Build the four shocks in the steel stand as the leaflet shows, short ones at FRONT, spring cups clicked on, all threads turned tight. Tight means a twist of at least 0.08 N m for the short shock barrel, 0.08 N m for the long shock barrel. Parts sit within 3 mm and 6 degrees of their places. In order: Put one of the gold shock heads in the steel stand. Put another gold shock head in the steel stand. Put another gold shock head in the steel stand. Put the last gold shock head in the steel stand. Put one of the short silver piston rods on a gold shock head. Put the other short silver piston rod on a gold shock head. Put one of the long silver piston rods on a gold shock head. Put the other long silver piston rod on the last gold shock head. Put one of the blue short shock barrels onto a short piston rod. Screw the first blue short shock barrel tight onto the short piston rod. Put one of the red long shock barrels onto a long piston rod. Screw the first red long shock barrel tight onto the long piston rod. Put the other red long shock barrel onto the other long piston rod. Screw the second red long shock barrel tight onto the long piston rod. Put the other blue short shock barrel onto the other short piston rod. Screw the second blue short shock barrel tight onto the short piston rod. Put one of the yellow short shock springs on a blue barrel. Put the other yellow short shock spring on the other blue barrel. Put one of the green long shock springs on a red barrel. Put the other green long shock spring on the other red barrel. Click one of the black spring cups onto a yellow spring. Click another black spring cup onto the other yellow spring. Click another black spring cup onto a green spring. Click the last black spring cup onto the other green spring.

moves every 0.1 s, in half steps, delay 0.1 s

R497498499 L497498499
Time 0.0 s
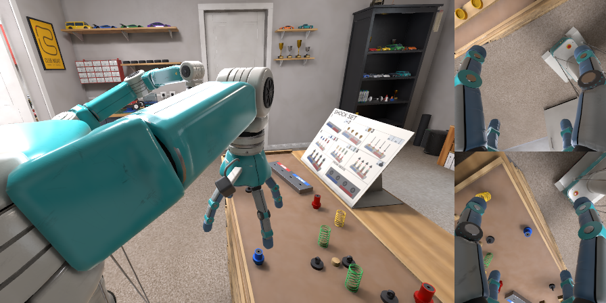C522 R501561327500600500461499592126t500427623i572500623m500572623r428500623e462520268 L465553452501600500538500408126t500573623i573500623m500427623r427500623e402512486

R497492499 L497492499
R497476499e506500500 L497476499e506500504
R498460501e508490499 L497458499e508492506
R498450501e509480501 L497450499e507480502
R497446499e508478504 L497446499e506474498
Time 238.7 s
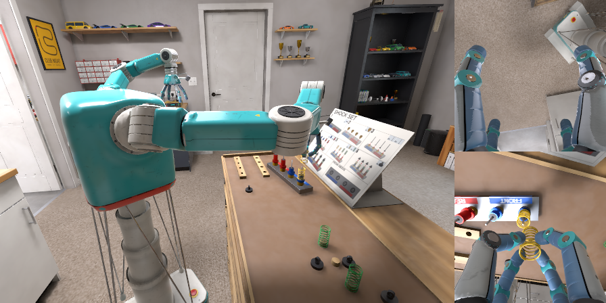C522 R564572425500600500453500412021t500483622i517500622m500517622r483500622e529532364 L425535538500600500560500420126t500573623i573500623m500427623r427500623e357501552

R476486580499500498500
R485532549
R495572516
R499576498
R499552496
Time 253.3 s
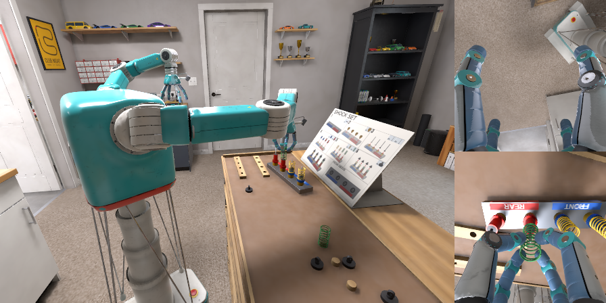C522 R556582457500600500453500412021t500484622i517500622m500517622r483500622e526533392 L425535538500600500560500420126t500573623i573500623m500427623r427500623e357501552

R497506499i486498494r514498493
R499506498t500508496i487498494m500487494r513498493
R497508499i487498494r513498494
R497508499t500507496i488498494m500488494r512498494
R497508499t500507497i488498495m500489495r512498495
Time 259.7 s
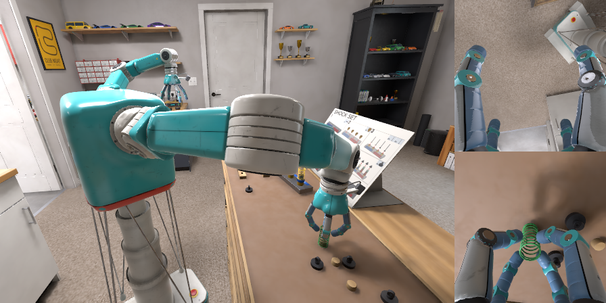C522 R557600357500600500453500412027t500479622i519500622m500520622r480500622e506520313 L425535538500600500560500420126t500573623i573500623m500427623r427500623e357501552

Rt500503501m500498501r503500501
Rt500504499i493500498m500494498r506500498
Rt500502500i499500500m500498500r502500500
Rt500504498i493500497m500494497r506500497
Rt500508497i488500495m500489495r511500495
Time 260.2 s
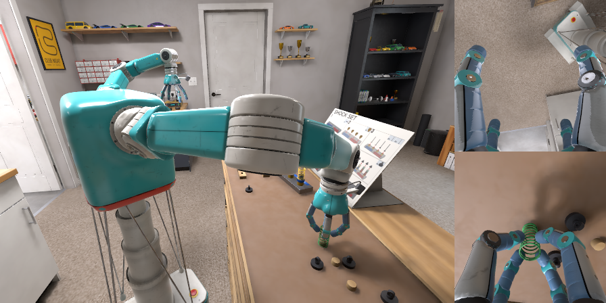C522 R557600357500600500453500412024t500481623i518500623m500518623r481500623e506520313 L425535538500600500560500420126t500573623i573500623m500427623r427500623e357501552

Rt500509495i485500492m500486493r514500493
R498480501t500508496i487500493m500488494r513500494
R500452500i488500494m500488495r512500495
R497438518t500509496i486500493m500486493r514500493
R494444552t500510495i484500492m500484492r516500492
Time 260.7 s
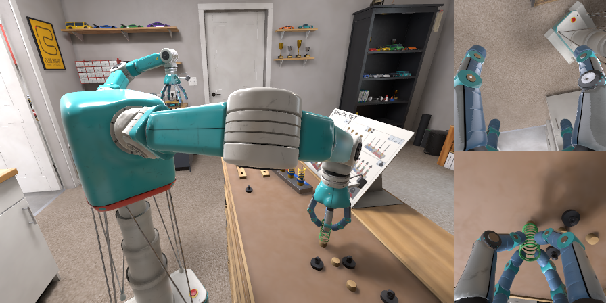C522 R557594357500600500453500412021t500483622i517500623m500517622r482500622e506518313 L425535538500600500560500420126t500573623i573500623m500427623r427500623e357501552

R495454580
R495466592
R494470597
R492470597
R492472597e544522561
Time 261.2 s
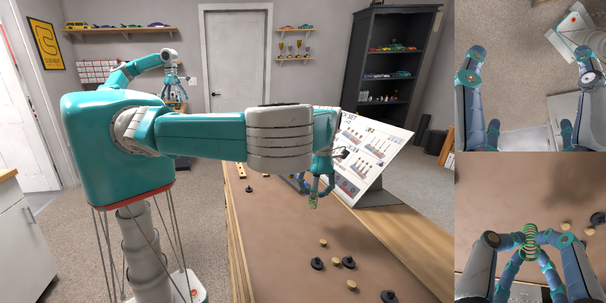C522 R556584380500600500453500411020t500483622i516500622m500517622r483500622e513522320 L425535538500600500560500420126t500573623i573500623m500427623r427500623e357501552

R493472599
R493470599
R493472599
R492472597
R492472597
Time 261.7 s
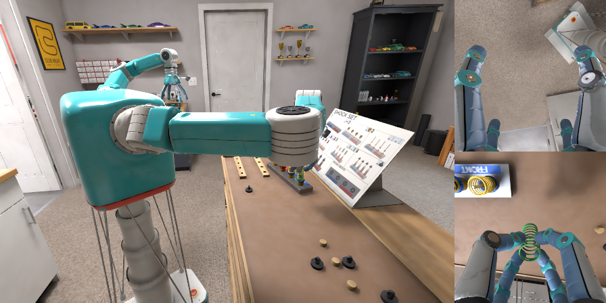C522 R554577407500600500453500412020t500483622i516500622m500517622r483500622e524528339 L425535538500600500560500420126t500573623i573500623m500427623r427500623e357501552

R492470597
R492470597
R492470597499500498500
R492472596
R491470598
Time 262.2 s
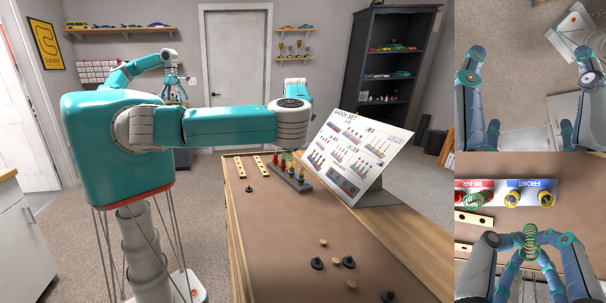C522 R553570433500600500453499412020t500483622i516500622m500517622r483500622e529528364 L425535538500600500560500420126t500573623i573500623m500427623r427500623e357501552

R492472597
R492472597
R492470596
R491476594
R493486593
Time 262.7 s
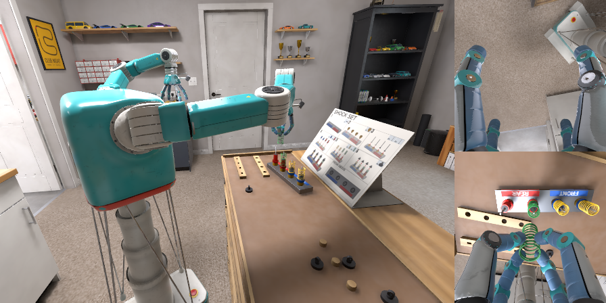C522 R551563460499600500453499412020t500483622i516500622m500517622r483500622e525524392 L425535538500600500560500420126t500573623i573500623m500427623r427500623e357501552

R494516571
R497558535
R499576504
R501562496
R499538498
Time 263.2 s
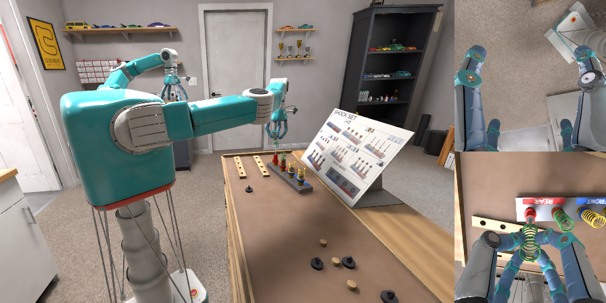C522 R551574472500600500453500412020t500483622i516500622m500517622r483500622e518527409 L425535538500600500560500420126t500573623i573500623m500427623r427500623e357501552

hold
R497500499
hold
hold
R499498498
R499502498
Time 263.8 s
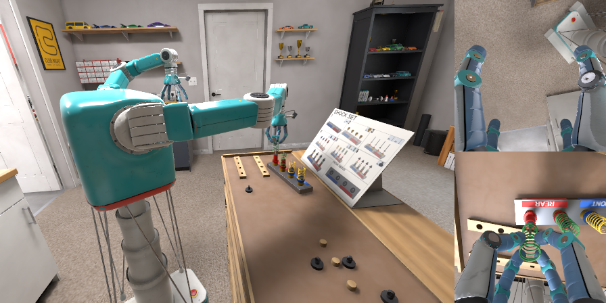C522 R551578472500600500453500412020t500483622i516500622m500517622r483500622e519529408 L425535538500600500560500420126t500573623i573500623m500427623r427500623e357501552

R501506497
R502506499
R500506500
R499506498
R499506498
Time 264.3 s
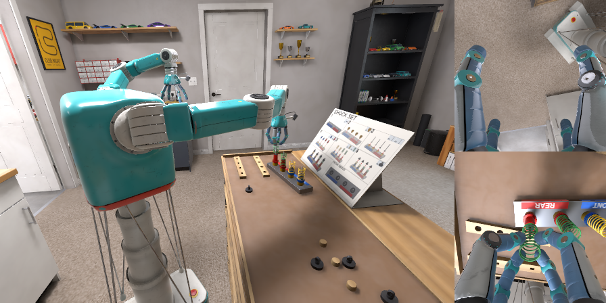C522 R551580472500600500453500412020t500483622i516500622m500517622r483500622e519530408 L425535538500600500560500420126t500573623i573500623m500427623r427500623e357501552

R499504498
R497506499
R499506498
R499506498
R497508499
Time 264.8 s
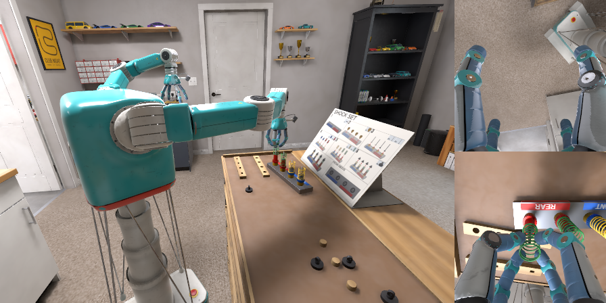C522 R551582472500600500453500412020t500483622i516500622m500517622r483500622e519532408 L425535538500600500560500420126t500573623i573500623m500427623r427500623e357501552

R497508499
R499508498
R499506498
R498506501
R498508501
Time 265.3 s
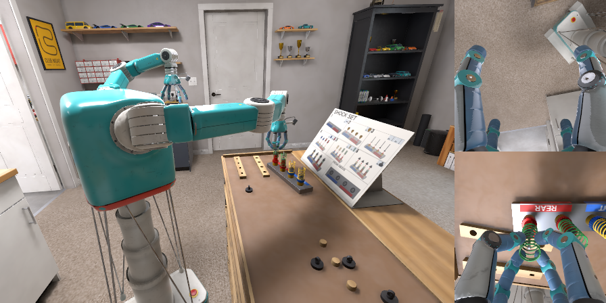C522 R551585472500600500453500412020t500483622i516500622m500517622r483500622e519533408 L425535538500600500560500420126t500573623i573500623m500427623r427500623e357501552

R499508498
R499508498
R499506498m499485493
R497508499
R497508499
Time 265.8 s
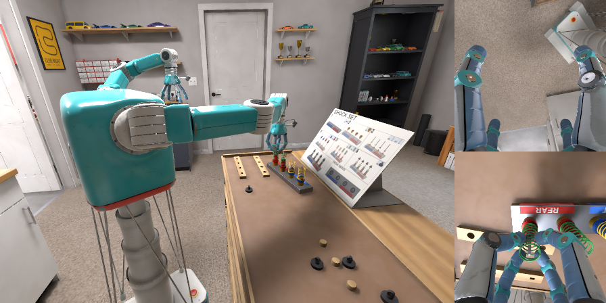C522 R551588472500600500453500412020t500483622i516500622m500517622r483500622e518535408 L425535538500600500560500420126t500573623i573500623m500427623r427500623e357501552

R497506499
hold
hold
Rt500507497i488500495m499488495r512500495
R499494498t500503499i496500498m500496498r504500498
R499492498t500499500i501500500m500501500r499500500
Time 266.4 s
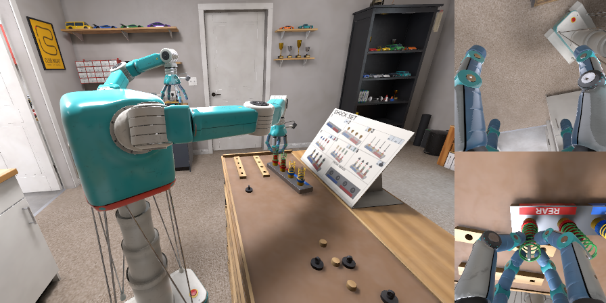C522 R551589472500600500453500412021t500483622i517500623m500517622r483500622e518535408 L425535538500600500560500420126t500573623i573500623m500427623r427500623e357501552

R500488500t500498500i502500500m500502500r498500500
R498478501t500497500i503500500m500503500r497500500
R497468499t500496500i503500500m500503500r497500500
R499452498t500497500i504500500m500503500r497500500
R499440492t500498500m500503500r497500500
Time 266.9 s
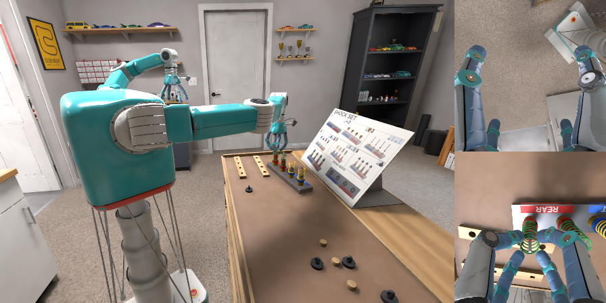C522 R551585472500600500453500412028t500479623i520500623m500520623r479500623e519533408 L425535538500600500560500420126t500573623i573500623m500427623r427500623e357501552

R504454456t500498500i503500500
R513480418m500502500
R518498395
R516508391
R515512394
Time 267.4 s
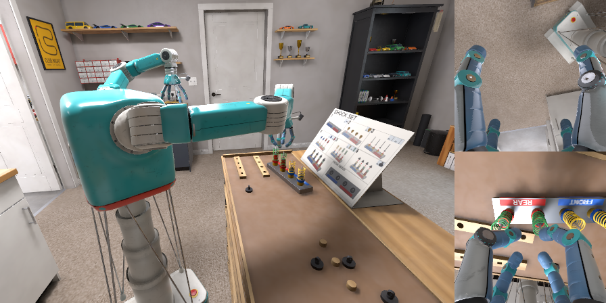C522 R554577457500600500453500412034t500476623i524500623m500523623r477500623e526530391 L425535538500600500560500420126t500573623i573500623m500427623r427500623e357501552

R515512392
R515512394
R516512391
R517512393
R517512393
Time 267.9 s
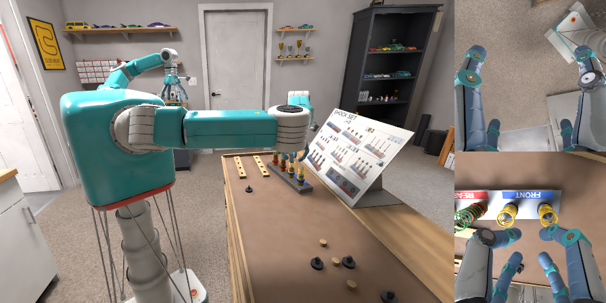C522 R558581428500600500453500412034t500476623i524500623m500524623r476500623e529532363 L425535538500600500560500420126t500573623i573500623m500427623r427500623e357501552

R515512394
R515512392
R517512393
R516512391
R517512393
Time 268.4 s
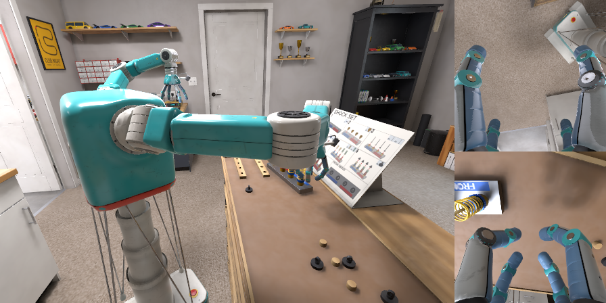C522 R563585399500600500453500412034t500476623i524500623m500524623r476500623e524530339 L425535538500600500560500420126t500573623i573500623m500427623r427500623e357501552

R516512391
R515512394
R516512391
R516512391
R515514392501500502500
